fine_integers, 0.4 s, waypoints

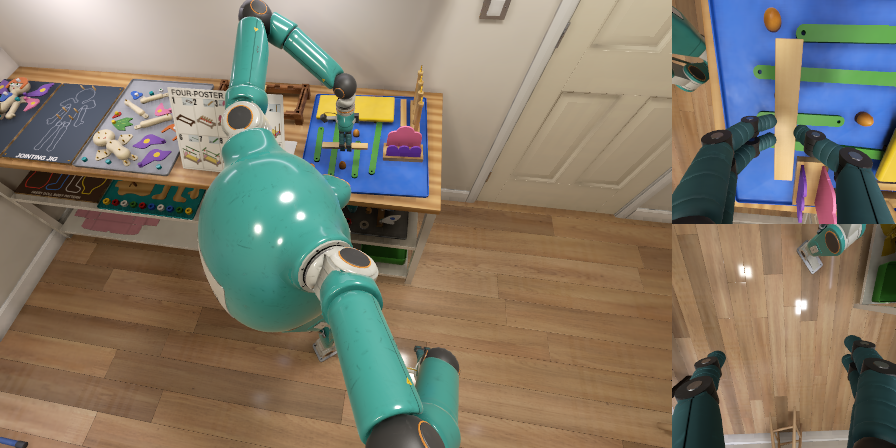R 112 -456 64, 1 1 -100, 64 77 1, 126, tips 0 -75 146, 12 74 147, -12 74 147. L 356 280 125, -1 -2 -100, 61 79 -2, 18, tips 0 19 145, 12 -16 146, -12 -15 146. Base. Camera -80 -458 1024, 22 46 -86, 85 -52 -5
11180,-45559,6418,10731,29487,171,12610,0,-7491,14557,1152,7366,14673,-1151,7366,14673,35554,27998,12459,-10124,-29713,286,1777,0,1919,14487,1151,-1588,14600,-1152,-1549,14622,0,0,0

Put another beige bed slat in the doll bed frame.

11192,-45556,6421,10735,29487,167,12610,0,-7487,14560,1151,7360,14675,-1151,7360,14675,33526,42359,12146,-16344,-27472,104,301,0,-582,13287,1151,302,13814,-1152,451,13722,-3,-2,0
